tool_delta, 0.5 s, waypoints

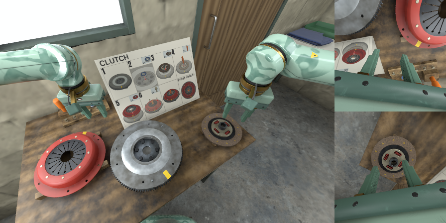R 229 360 281, 0 100 -1, -96 0 27, 50. L -253 373 300, 0 100 6, -100 1 -9, 46. Base. Head 0 50. Camera 515, 0 77 64, 100 0 0

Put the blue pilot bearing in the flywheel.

R465507581500499522500 L398579558498489486500 B500500500
